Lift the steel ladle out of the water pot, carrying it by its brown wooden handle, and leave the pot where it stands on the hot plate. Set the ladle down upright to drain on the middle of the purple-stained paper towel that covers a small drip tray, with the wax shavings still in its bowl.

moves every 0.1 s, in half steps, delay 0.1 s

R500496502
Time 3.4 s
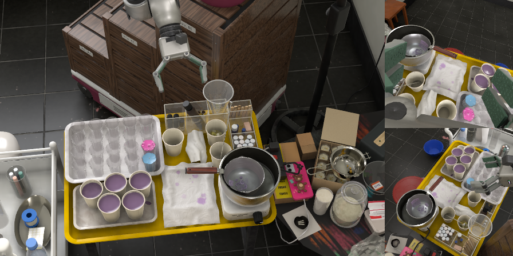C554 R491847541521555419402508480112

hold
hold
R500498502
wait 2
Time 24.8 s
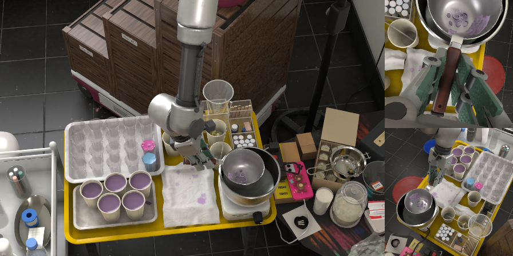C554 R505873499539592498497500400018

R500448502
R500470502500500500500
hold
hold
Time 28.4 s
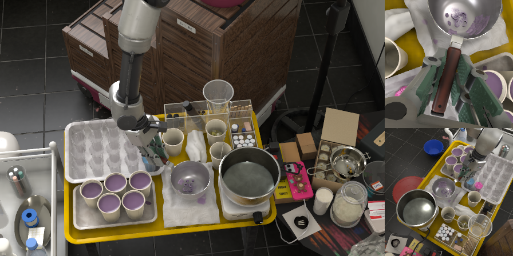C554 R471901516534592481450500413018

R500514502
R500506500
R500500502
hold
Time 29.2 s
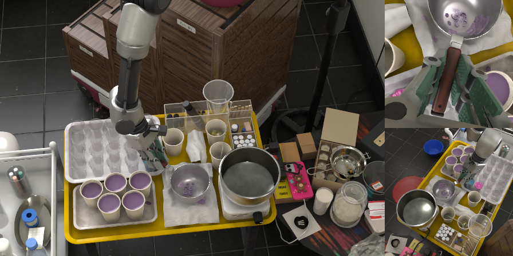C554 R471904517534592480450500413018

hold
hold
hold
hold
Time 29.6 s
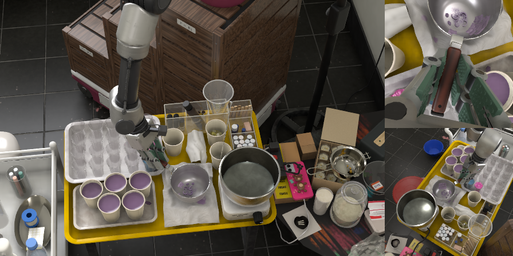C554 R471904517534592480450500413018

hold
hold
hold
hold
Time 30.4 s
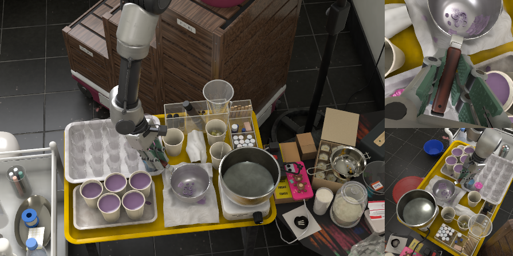C554 R471904517534592481451500413018

R502498502500500500500
hold
R500486502
R500472502500500500509
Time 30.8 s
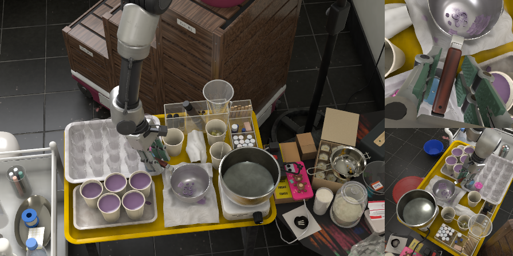C554 R471904517534592481451500413032

R498450502
R498432502500500500540
R496416504500500500540
R493408505500500500540
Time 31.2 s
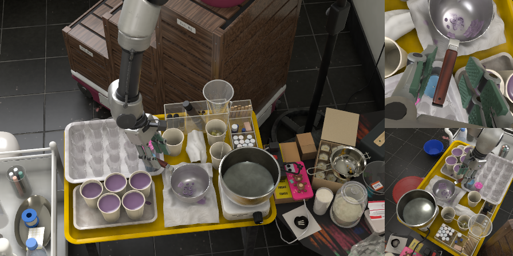C554 R470894517534592481450500413065

R493416507500500500534
R493428507
R495448505
R496462504
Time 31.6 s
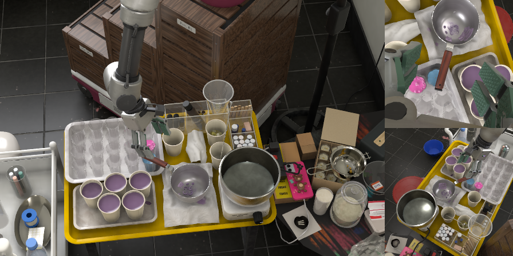C554 R469878518533592480450500413100

R498480502
hold
hold
hold
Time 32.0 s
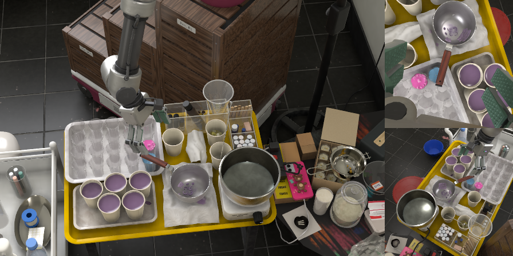C554 R469875518534592481450500413111

R500496502
hold
hold
hold
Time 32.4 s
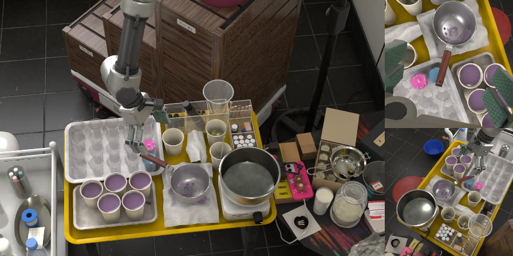C554 R469875518534592481450500413111

hold
hold
hold
hold
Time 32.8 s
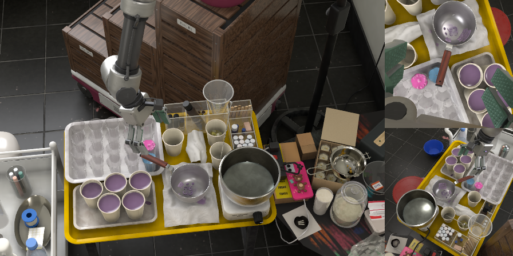C554 R469875518534592481450500413111

hold
hold
hold
hold
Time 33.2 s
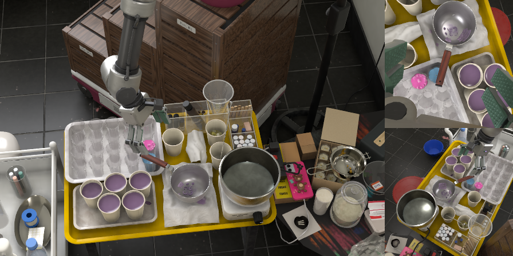C554 R469875518534592481450500413111

hold
hold
hold
hold
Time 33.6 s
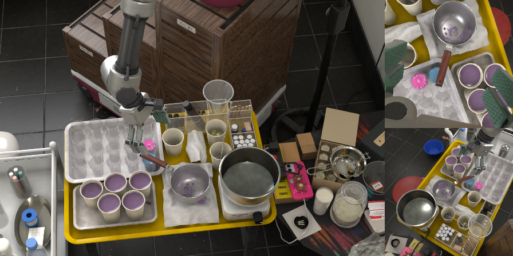C554 R469875518534592481450500413111

hold
hold
hold
hold
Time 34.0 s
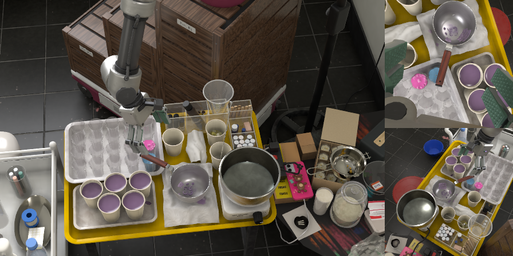C554 R469875518534592481450500413111

hold
hold
hold
hold
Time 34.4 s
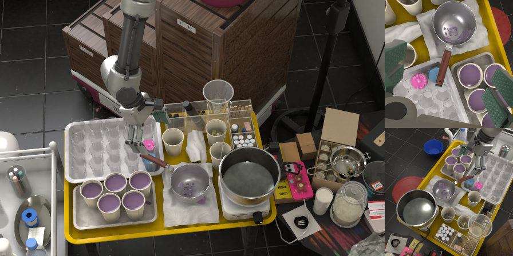C554 R469875518534592481450500413111

hold
hold
hold
hold
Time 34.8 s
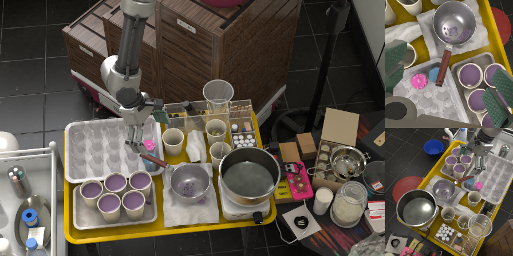C554 R469875518534592481450500413111

hold
hold
hold
hold
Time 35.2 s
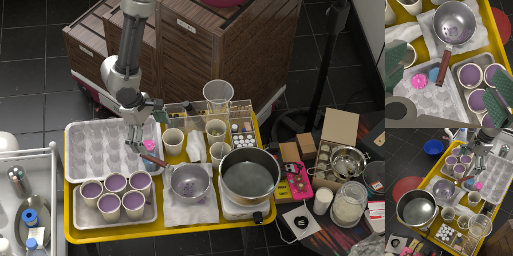C554 R469875518534592481450500413111

hold
hold
hold
hold
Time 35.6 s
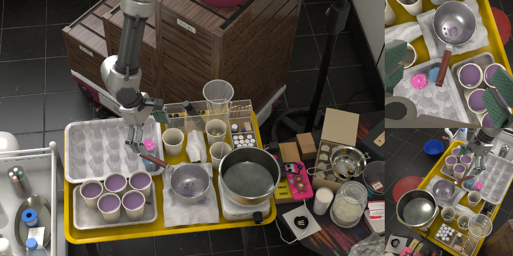C554 R469875518534592481450500413111

done
